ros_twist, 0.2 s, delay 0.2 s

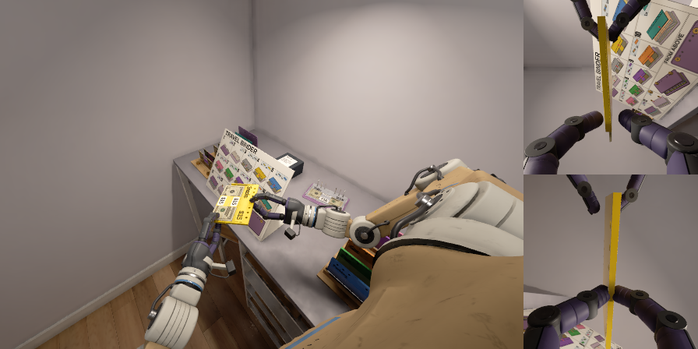R 401 -301 232, 84 54 2, 3 -7 100, 0, tips 0 -8 144, 0 7 146. L 415 -182 230, 66 -75 -6, -9 1 -100, 14, tips 0 16 146, 0 -15 146. Base. Head -40 39. Camera 79 -59 669, 59 -50 -63, -65 -76 0

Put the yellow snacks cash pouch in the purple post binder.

right_twist: {linear: {x: 0.000, y: 0.000, z: 0.000}, angular: {x: 0.00, y: 0.00, z: 0.00}}
right_gripper: {position: 0.000}
right_thumb: {thumb_x: 0.000, thumb_y: 0.000, thumb_z: 0.000}
right_index: {index_x: 0.000, index_y: 0.000, index_z: 0.000}
left_twist: {linear: {x: 0.000, y: -0.002, z: 0.001}, angular: {x: 0.00, y: -0.01, z: 0.00}}
left_gripper: {position: 0.014}
left_thumb: {thumb_x: 0.000, thumb_y: 0.000, thumb_z: 0.000}
left_index: {index_x: 0.000, index_y: 0.000, index_z: 0.000}
cmd_vel: {linear: {x: 0.000, y: 0.000}, angular: {z: 0.00}}
head: {pan: 0.00, tilt: 0.00}
